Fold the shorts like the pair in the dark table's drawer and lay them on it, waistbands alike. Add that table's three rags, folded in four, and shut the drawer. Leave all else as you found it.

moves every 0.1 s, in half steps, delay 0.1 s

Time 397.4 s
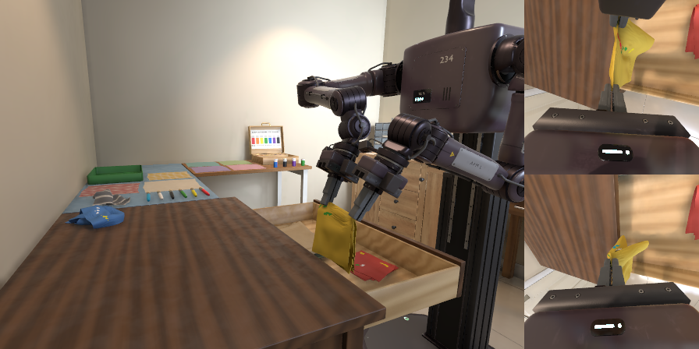C509 R540553433461588473581547535002e543474520 L550553407451587499581546535003e659534436

R494552498495502513500 L493552495488498512500
R491550496493500512500 L492552494488498512500
R489544495494498510500 L491546496492498510500
R486540496495500511500e503508493 L489540495494498508500e504500500
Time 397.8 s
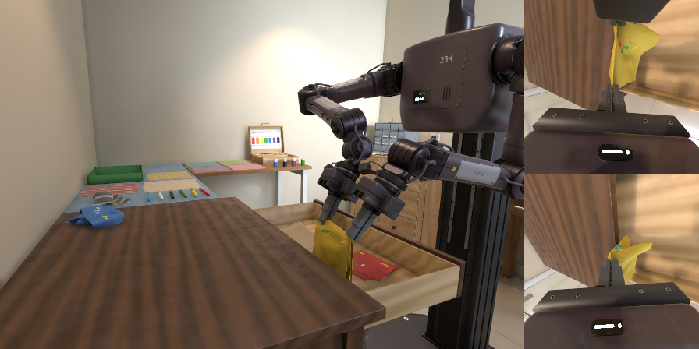C509 R537566432453583469577556532002e544479521 L548566406444582491577556532003e664533440

R487536495496500509500 L488536493493498506500e503504482
R488532493497500507500 L488532493493498506500e504504476
R493530497498500506500 L492528494495498507500e502502484
R496526500 L496528498496498505500e500502496
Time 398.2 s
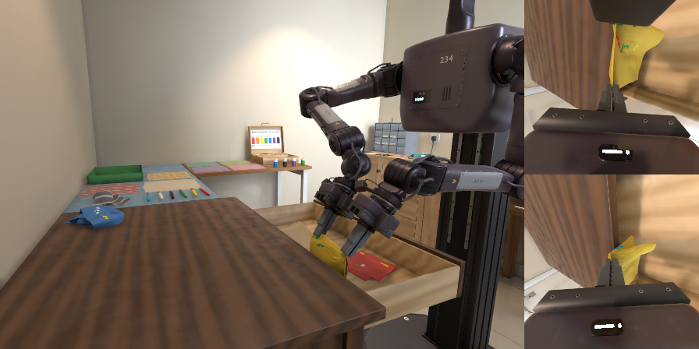C509 R534573431448579467574560531002e545481518 L545573405440579487574560531003e665534436

R503524503499500502500 L504526502
R508524506 L509522504
R513518505 L514518504501500498500
R517512507501500498500 L517514505
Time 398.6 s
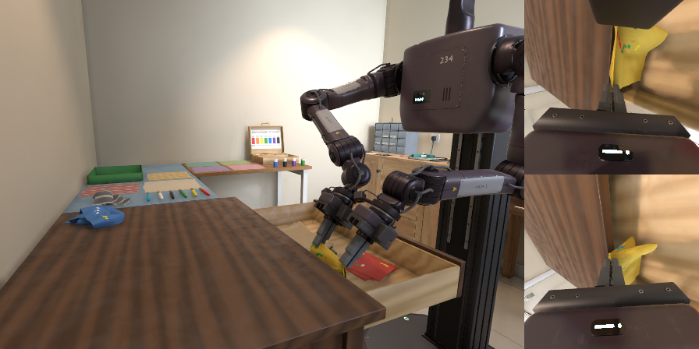C509 R535579431448579467573561530002e546483517 L546579405440578486573561530003e667534437

R524506510502500496500 L524508510502500496500
R531504513502500494500 L531504513502500494500
R537504515502500494500 L537504515502500494500
R538504518502500494500 L537504515502500494500
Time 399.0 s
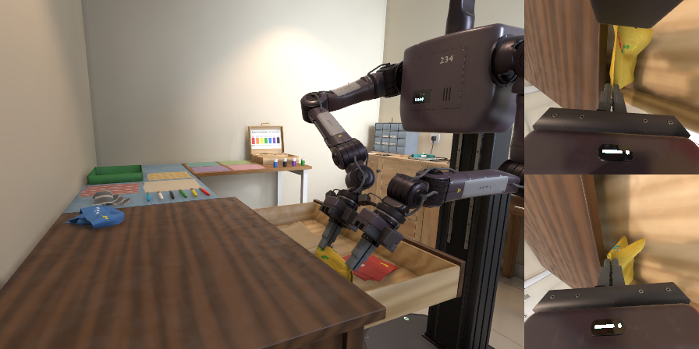C509 R541581433450581468575558531002e547485518 L552581408442581488575558531003e672533438

R537504515502500494500e503508503 L539504516502500494500
R535506515502500494500e502506501 L537504515502500494500
R535508515503500493500e504508502 L533508514501500492500
R532510516504502491500 L531512513502500490500
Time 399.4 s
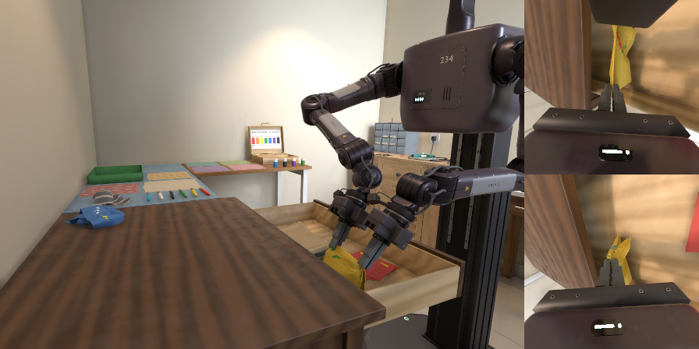C509 R549582437454583469577554533002e547487519 L560582411446583489577554533003e677531439

R531514513505500489500 L532514511505500489500
R531516513504500491500 L531516513505500489500
R531516513504500491500 L531518513504500491500e507496509
R531518513505500489500 L531518513504500491500
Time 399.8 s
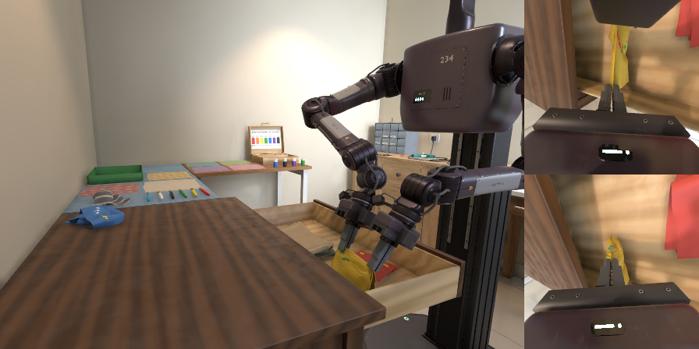C509 R556586440461588472581547534002e548490520 L566586414453588492581547534003e680530440

R530520512505500489500 L531520513505500489500
R530520512505500489500 L530522512505500489500
R530522512505500489500 L528522512505500487500
R530522512505500487500 L530522512505500487500
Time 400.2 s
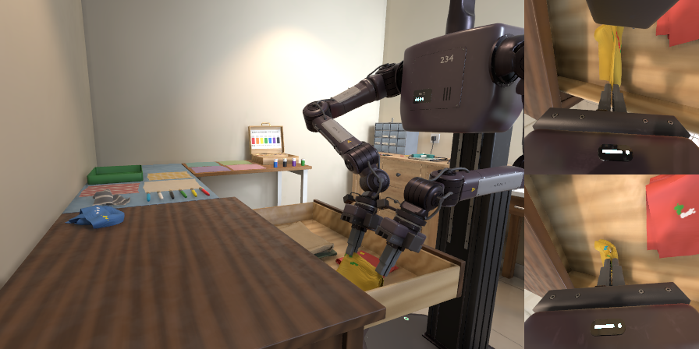C509 R562590442469592475585539535002e550493520 L573590417460592495585539536003e682530441

R528522512505500487500e504508495 L528522512504500486500
R526522511505500487500e505508493 L528524512504500486500
R526522511505500489500e505510498 L524522510505500489500
R523520512505500489500 L524520510506500490500
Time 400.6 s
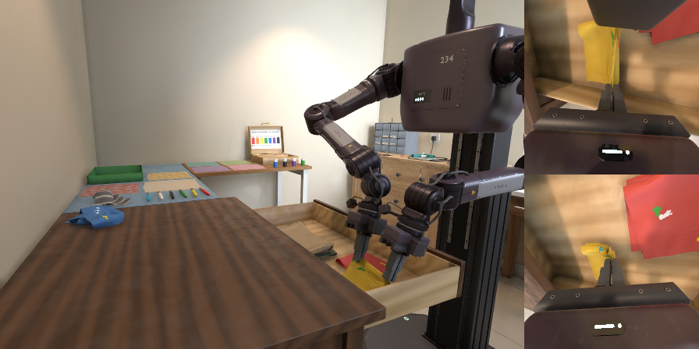C509 R568596444478595479588529537002e551495520 L579596419469595498588529537003e682530440

R520518510504500491500 L522518509505500489500
R520518508504500491500 L520518508504500491500
R518518508503500493500 L517516505503500493500
R515514506502500494500 L515514506503500493500
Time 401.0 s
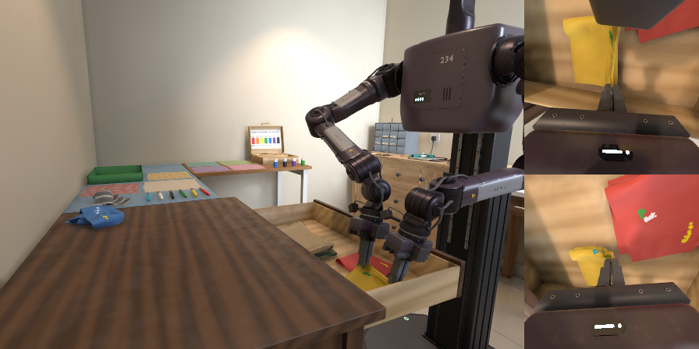C509 R572600446485597482590521538002e552498520 L583600421476597502590521538003e682530441

R511510505502500494500 L513512505502500494500
R507506503 L509508504502500496500
R506502502501500498500
hold
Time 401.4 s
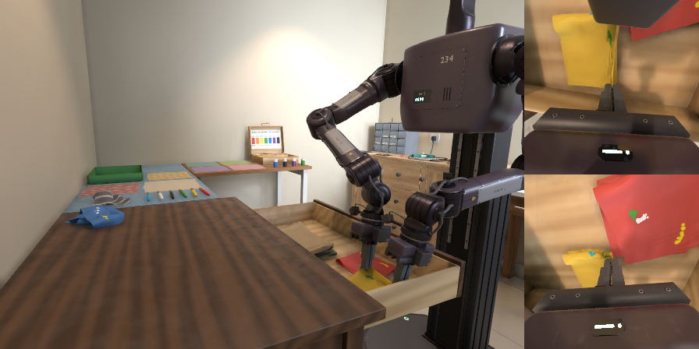C509 R574602447488598483591518538002e553499519 L585603422480598503591517538003e682530442

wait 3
R500498500
R498498499
hold
hold
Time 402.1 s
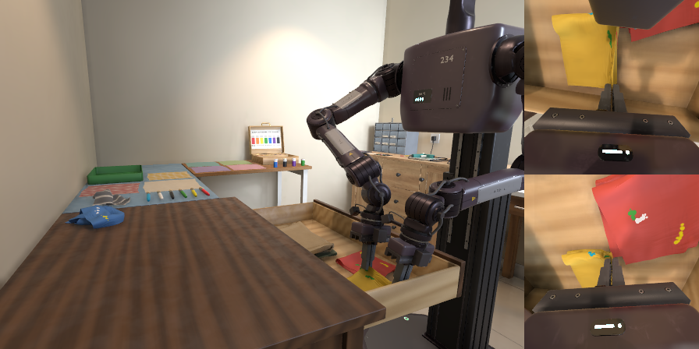C509 R574602447488598484591518538002e553499519 L585602422480598503591517538003e682530441

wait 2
R504500502500500500518 L503500503500500500517
R507502503 L506502507
R509502504 L507502505
R507500503 L507500503
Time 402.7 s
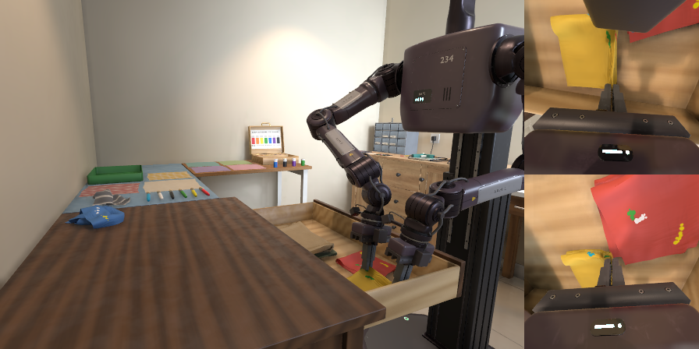C509 R575603447488598484591518538005e553499519 L586603423480598503591517538003e682529442

R507500503 L509500504
R511502505 L511502505
R517502507 L515502506
R522500509 L520500508
